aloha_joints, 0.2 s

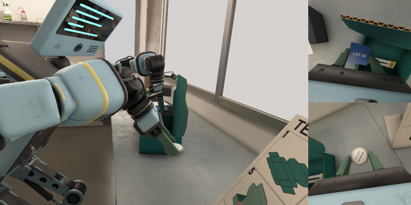R joints 151 58 -103 124 68 -74 69, 567 -255 116, 65 0 -76, 2 -100 1, 52. L joints 144 31 -92 98 96 -91 70, 561 128 112, 20 1 -98, 6 -100 0, 59. Torso joints 251. Base. Camera 497 -709 351, 3 97 -25, 100 -2 5
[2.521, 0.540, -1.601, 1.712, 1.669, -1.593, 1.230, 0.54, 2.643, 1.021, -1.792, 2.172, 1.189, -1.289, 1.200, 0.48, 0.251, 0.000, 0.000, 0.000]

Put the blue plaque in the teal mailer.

[2.517, 0.391, -1.615, 1.589, 1.667, -1.562, 1.230, 0.45, 2.646, 1.021, -1.790, 2.172, 1.191, -1.290, 1.199, 0.39, 0.250, 0.000, 0.000, 0.000]
